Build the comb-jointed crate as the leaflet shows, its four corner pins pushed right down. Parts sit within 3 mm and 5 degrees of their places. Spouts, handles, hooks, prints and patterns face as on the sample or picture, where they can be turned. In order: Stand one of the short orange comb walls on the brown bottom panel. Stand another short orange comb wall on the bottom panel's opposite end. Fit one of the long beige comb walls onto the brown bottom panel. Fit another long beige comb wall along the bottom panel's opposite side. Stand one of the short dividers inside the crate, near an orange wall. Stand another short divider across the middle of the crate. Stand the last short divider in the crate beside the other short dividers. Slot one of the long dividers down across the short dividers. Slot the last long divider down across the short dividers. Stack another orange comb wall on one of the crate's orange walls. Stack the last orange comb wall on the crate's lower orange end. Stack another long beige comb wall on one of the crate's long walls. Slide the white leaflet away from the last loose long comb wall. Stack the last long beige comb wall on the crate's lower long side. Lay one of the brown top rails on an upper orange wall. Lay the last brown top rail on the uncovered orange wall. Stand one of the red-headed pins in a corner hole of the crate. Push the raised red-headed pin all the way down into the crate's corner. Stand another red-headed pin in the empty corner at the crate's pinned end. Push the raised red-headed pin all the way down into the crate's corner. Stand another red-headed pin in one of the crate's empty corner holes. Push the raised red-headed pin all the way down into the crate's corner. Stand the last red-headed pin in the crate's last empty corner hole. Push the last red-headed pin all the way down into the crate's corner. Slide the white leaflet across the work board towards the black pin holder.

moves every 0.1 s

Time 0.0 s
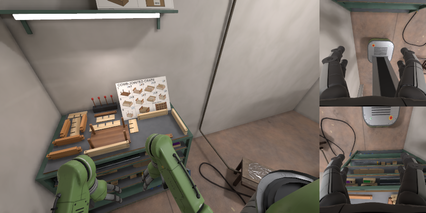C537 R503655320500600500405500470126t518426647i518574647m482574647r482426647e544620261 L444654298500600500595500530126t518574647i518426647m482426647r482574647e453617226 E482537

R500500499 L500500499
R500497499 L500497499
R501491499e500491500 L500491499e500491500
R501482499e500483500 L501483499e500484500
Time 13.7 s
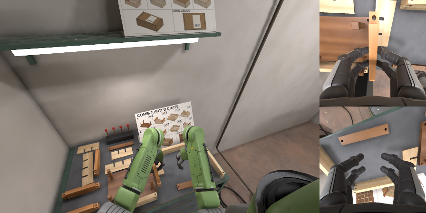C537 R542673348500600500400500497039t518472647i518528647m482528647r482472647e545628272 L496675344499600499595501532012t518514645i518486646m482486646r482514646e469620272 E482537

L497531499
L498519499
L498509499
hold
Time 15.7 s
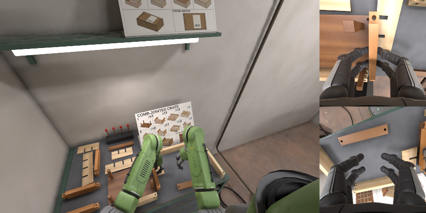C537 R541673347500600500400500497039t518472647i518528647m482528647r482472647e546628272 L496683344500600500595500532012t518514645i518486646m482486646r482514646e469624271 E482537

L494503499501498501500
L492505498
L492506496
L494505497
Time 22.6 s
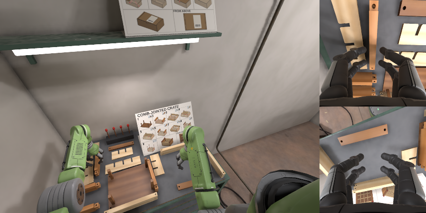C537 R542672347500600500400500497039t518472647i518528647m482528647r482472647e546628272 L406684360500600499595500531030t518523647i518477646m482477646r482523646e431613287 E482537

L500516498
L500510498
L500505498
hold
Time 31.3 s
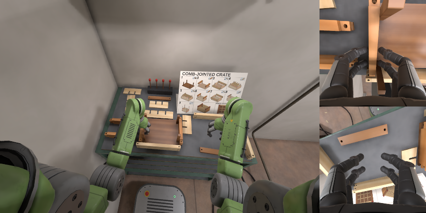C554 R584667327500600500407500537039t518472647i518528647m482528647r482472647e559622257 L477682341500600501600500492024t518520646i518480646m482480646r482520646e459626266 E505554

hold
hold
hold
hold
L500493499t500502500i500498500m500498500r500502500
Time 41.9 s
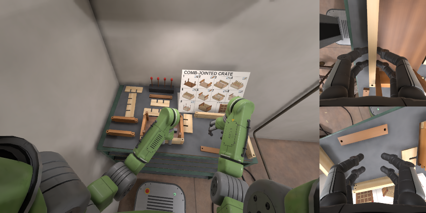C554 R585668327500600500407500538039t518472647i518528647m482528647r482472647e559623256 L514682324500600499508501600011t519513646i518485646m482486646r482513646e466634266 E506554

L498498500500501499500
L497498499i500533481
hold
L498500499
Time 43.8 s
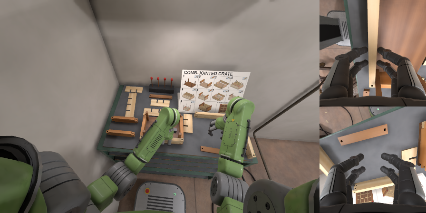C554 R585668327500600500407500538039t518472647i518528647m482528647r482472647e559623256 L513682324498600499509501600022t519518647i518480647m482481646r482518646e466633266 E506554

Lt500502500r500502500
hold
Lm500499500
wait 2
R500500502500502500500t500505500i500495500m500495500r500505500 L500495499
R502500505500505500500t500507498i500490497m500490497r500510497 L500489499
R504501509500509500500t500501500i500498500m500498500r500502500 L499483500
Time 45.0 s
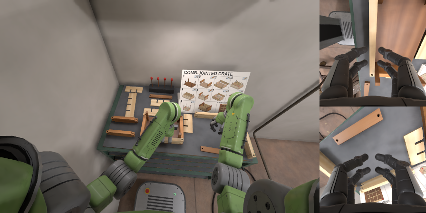C554 R589669335499600499420500560014t518483644i518513643m482513643r482487643e562624265 L513671324499600499509501600024t519520647i518480647m482479646r482520646e467629267 E506554

R509503520501519499500
R509503520501519499500 L499499499
R509502520501519500500
R509502520500519500500
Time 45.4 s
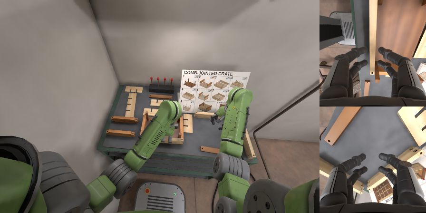C554 R593671343500600500437500578029t518477646i518522647m482522647r482478647e566624274 L513670324498600499509501600024t519520647i518480647m482479646r482520646e467628267 E506554

R508502520500519500500
R508502520501519499500
R509502520501519499500
R509503520501519500500
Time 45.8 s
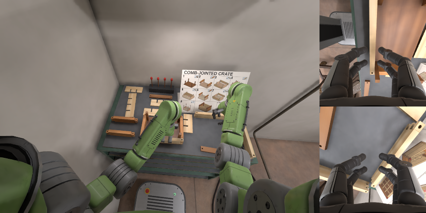C554 R597672353500600499465501594030t518477646i518522647m482522647r482478647e569623282 L513670324498600499509501600024t519520647i518480647m482479646r482520646e467628267 E506554

R509503520501520500500
R509503520501520500500
R509502519501519499500
R508501517501517499500
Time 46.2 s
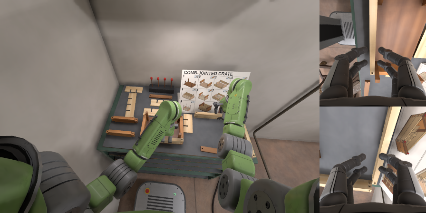C554 R601674362500600499493501600030t518477646i518522647m482522647r482478647e573620290 L513670324498600499509501600024t519520647i518480647m482479646r482520646e467628267 E506554

R506501515501514500500
R504500511500511500500
R502500506500507500500
R500499503
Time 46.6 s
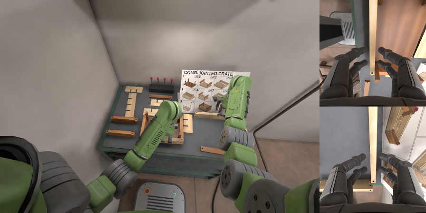C554 R604675367500600499509501600030t518477646i518522647m482522647r482478647e575617296 L513670324498600499509501600024t519520647i518480647m482479646r482520646e467628267 E506554

hold
hold
R499499498
hold
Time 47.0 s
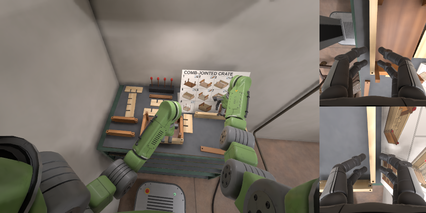C554 R604675367500600500510500600030t518477646i518522647m482522647r482478647e575617296 L513670324498600499509501600024t519520647i518480647m482479646r482520646e467628267 E506554

hold
hold
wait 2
R499505499
R499511498501501499500
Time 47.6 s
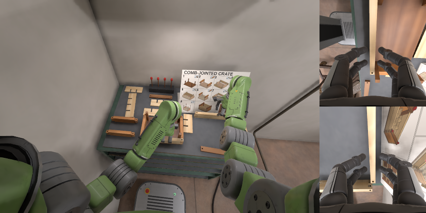C554 R604675367500600500510500600030t518477646i518522647m482522647r482478647e575617296 L513670324498600499509501600024t519520647i518480647m482479646r482520646e467628267 E506554

R499516498
R499518498
R500515499
R499511499
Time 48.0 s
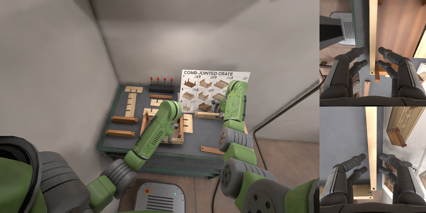C554 R604683367500600500511500599030t518477646i518522647m482522647r482478647e575619295 L513670324498600499509501600024t519520647i518480647m482479646r482520646e467628267 E506554

R499505499
hold
hold
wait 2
Rt500502500i500497500m500497500r500503500
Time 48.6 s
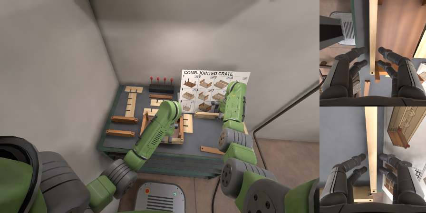C554 R604685367500600500511500599030t518477646i518522647m482522647r482478647e575619295 L513670324498600499509501600024t519520647i518480647m482479646r482520646e467628267 E506554

Rt500504500i500495500m500495500r500505500
Rt500504500i500495500m500495500r500505500
Rt500504500i500495500m500495500r500505500
Rt500504500i500495500m500495500r500505500
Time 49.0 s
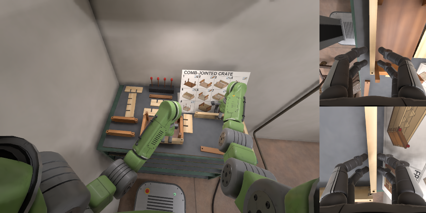C554 R604685367500600500511500599019t518482646i518517647m482517647r482483647e575619295 L513670324498600499509501600024t519520647i518480647m482479646r482520646e467628267 E506554

Rt500504500i500495500m500495500r500505500
Rt500504500i500495500m500499500r500501500
Rt500503499i500494498m500493498r500507498
Rt500511495i500482492m500481492r500519492
Rt500519490i500471484m500470484r500530484
Rt500521489i500469482m500468482r500532482
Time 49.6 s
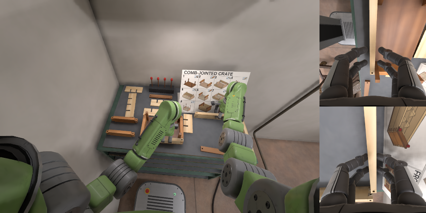C554 R604685367500600500511500599012t518486646i518514646m482514646r482486646e575619295 L513670324498600499509501600024t519520647i518480647m482479646r482520646e467628267 E506554

hold
Rt500520490
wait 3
R498492499 L494498501501499499500
R496485499 L487495503501498499500
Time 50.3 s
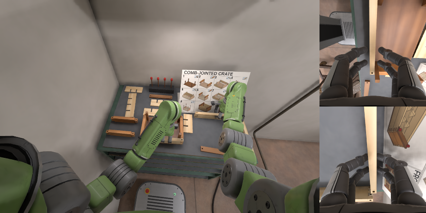C554 R604684367500600500511500599012t518486646i518513646m482514646r482486646e575619295 L512670324499600499508501600024t519520647i518480647m482479646r482520646e467628266 E506554

R487478499 L477491506500496500500
R476473499 L468488509500495500500
R462474500 L459486512500493500500
R451478500 L454485515500492500500
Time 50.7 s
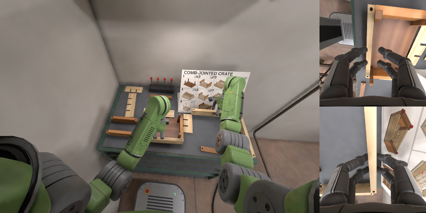C554 R597675367501600501511499599012t518486646i518513646m482514646r482486646e570620293 L502666328499600499502501600024t519520647i518480647m482479646r482520646e463626265 E506554

R447482500 L451487516501492500500
R446484501500501501500 L450490516501492500500
R446485500 L449493516501492500500
R447486500 L451497516500492501500
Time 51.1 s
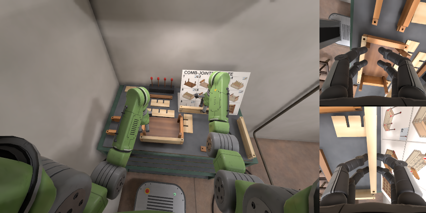C554 R576668368500600501512499599012t518486646i518513646m482514646r482486646e561620292 L482661335501600500490500600024t519520647i518480647m482479646r482520646e459623265 E506554

R447485500 L458505514500493501500
R446485500499501501500 L467511511501494501500
R446485500 L479514506
R447485500 L490512502
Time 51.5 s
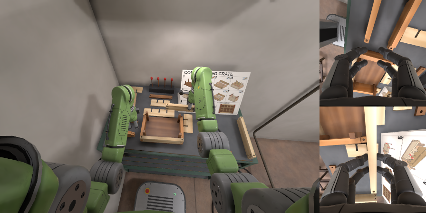C554 R553662368500600500513500599012t518486646i518513646m482514646r482486646e552619293 L466664341500600500481500598024t519520647i518480647m482479646r482520646e457625267 E506554

R448485500 L497507500501499500500
R448484500
R447485500 L501500498
R448487499500501501500e476486507 Le501485498
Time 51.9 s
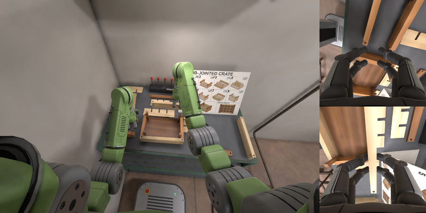C554 R530656369500600500513500599012t518486646i518513646m482514646r482486646e542615296 L465666341500600501480499598024t519520647i518480647m482479646r482520646e457626267 E506554

R454498499
R462511499 Le499484499
R478525500 Le499484499
R493533500 Le499484499
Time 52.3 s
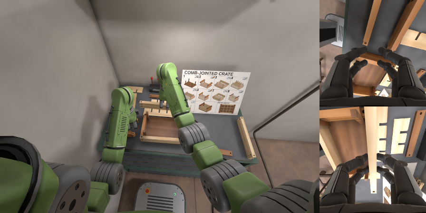C554 R512660369500600500514500599012t518486646i518513646m482514646r482486646e535614298 L465667341500600501480499598024t519520647i518480647m482479646r482520646e458626267 E506554

R501529499 Le499484499
R503519498 Le499484499
R503509498 Le499484499
Le499484499
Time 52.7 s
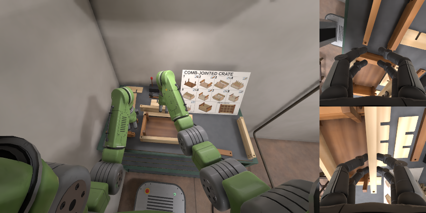C555 R511669369500600500513500599012t518486646i518513646m482514646r482486646e535618296 L465667341500600501480499598024t519520647i518480647m482479646r482520646e457626267 E506554

R501499499501500500500 Le499484499
Le500484499
Le500484499
Le499484499
R502499499 L501499499e501484499
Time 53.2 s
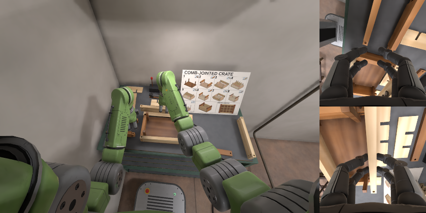C554 R511669369500600500514500599012t518486646i518513646m482514646r482486646e536618296 L465667341500600501480499598024t519520647i518480647m482479646r482520646e457626267 E506554

R503499498 L502499499
hold
Le500484499
R501499499 Le499484499
Le499484499
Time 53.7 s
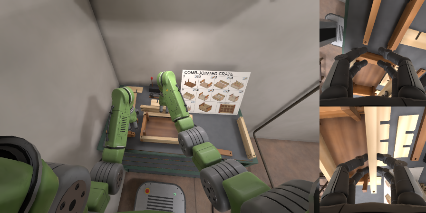C554 R512669369500600500513500599012t518486646i518513646m482514646r482486646e536618296 L465667341500600501480499598024t519520647i518480647m482479646r482520646e457626267 E506554

hold
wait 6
R500505498500501500500
R500513498499501501500
R500519498
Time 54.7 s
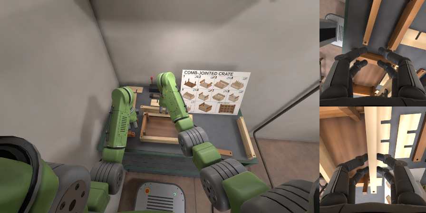C554 R512672369499600500514500599012t518486646i518513646m482514646r482486646e536619296 L465667341500600501480499598024t519520647i518480647m482479646r482520646e457626267 E506554

R501521499
R500520498
R500515499
R500510498
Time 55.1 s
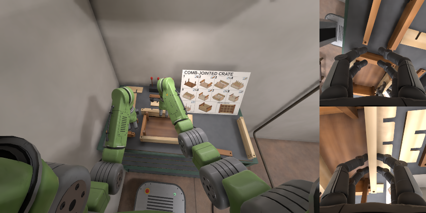C554 R512680369499600499514501599012t518486646i518513646m482514646r482486646e536621296 L465667341500600501480499598024t519520647i518480647m482479646r482520646e457626267 E506554

R501507498
R502504498
R504501498
R509500498
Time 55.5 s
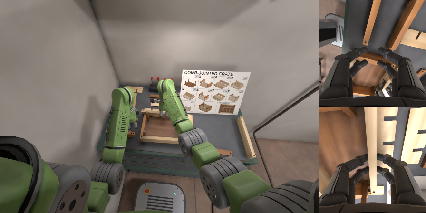C554 R512682369499600500514501599012t518486646i518513646m482514646r482486646e537621295 L465667341500600501480499598024t519520647i518480647m482479646r482520646e457626267 E506554

R512500497
R514499497500501500500
R513499497500501499500
R509500497500500499500
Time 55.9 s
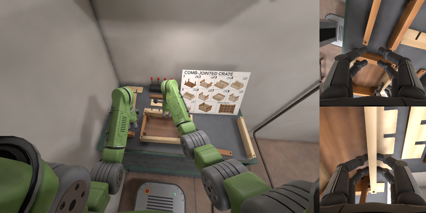C554 R517682368499600499515501599012t518486646i518513646m482514646r482486646e539623294 L465667341500600501480499598024t519520647i518480647m482479646r482520646e457626267 E506554

R504500496
R501499494500499500500
R500499493500497500500
R499499492500497500500
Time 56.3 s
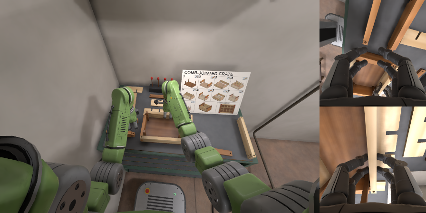C554 R518682366500600499513500599012t518486646i518513646m482514646r482486646e539624292 L465667341500600501480499598024t519520647i518480647m482479646r482520646e457626267 E506554

R500499491500497500500
R500498493500497499500
R499497497
R498497499
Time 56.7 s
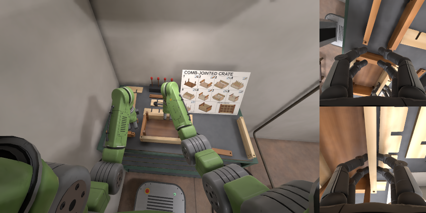C554 R518682364501600500509500600012t518486646i518513646m482514646r482486646e539625291 L465667341500600501480499598024t519520647i518480647m482479646r482520646e457626267 E506554

R498498499499500499500
hold
R499499499500500500500
R499500498501500502500
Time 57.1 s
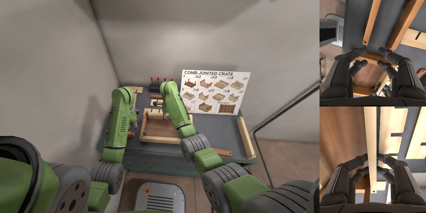C554 R517682364502600499509501600012t518486646i518513646m482514646r482486646e539624291 L465667341500600501480499598024t519520647i518480647m482479646r482520646e457626267 E506554

R500500498
R501500499500500501500
hold
hold
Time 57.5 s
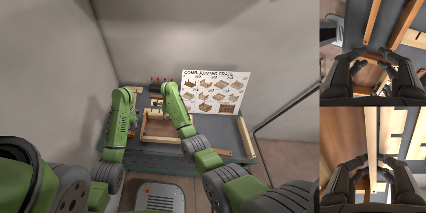C554 R517682364500600499509501600012t518486646i518513646m482514646r482486646e539625291 L465667341500600501480499598024t519520647i518480647m482479646r482520646e457626267 E506554

hold
Rt500510496i500484493m500483493r500517493
R501499498t500501500i500499500m500499500r500501500
Rt500499500i500501500m500501500r500499500
Rt500499500i500501500m500501500r500499500
Rt500498499i500501499m500501499r500499499
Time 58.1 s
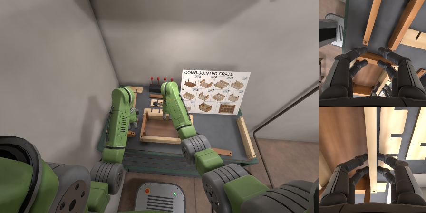C554 R517682364500600499509501600017t518483646i518516647m482516647r482484647e539625291 L465667341500600501480499598024t519520647i518480647m482479646r482520646e457626267 E506554

Rt500498499i500502499m500502499r500498499
Rt500498500i500502500m500502500r500497500
Rt500499500m500502500r500498500
Ri500503500m500503500r500498500
Rt500499500r500498500
Rt500499501i500502500
Rt500499501
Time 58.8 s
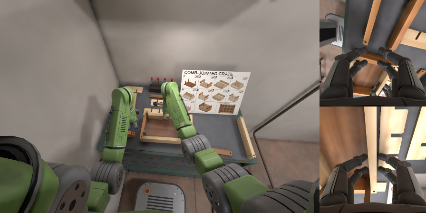C554 R517682364500600499509501600023t518481646i518520646m482520646r482480646e539625291 L465667341500600501480499598024t519520647i518480647m482479646r482520646e457626267 E506554

Rt500499501
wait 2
R503497499500498500500t500494500i500506500m500506500r500494500
R505494499500495500500t500488500i500512500m500511500r500488500
R510489499500491500500t500484500i500516500m500516500r500484500
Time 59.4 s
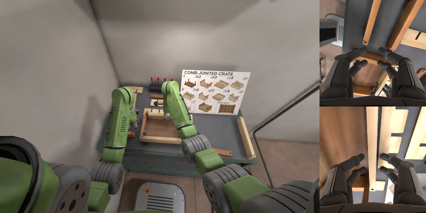C554 R518681364500600499506501600035t518474647i518525646m482525646r482475646e539625291 L465667341500600501480499598024t519520647i518480647m482479646r482520646e457626267 E506554

R514485498500488500500t500483500i500518500m500518500r500482500
R517482499500485500500t500483500i500518500m500518500r500482500
R518482498500482500500t500483500i500519500m500518500r500482500
R520483499500481500500t500483500i500519500m500518500r500482500
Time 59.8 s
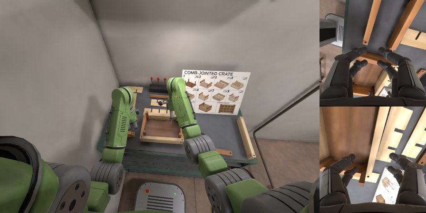C554 R525674364500600500481500598085t518449647i518550647m482550647r482450647e542624290 L465667341500600501480499598024t519520647i518480647m482479646r482520646e457626267 E506554

R520486499500481500500t500483500i500518500m500519500r500482500
R520489499500481500500t500486500i500515500m500515500r500485500
R519491498500481500500
R520492498500482500500t500496500
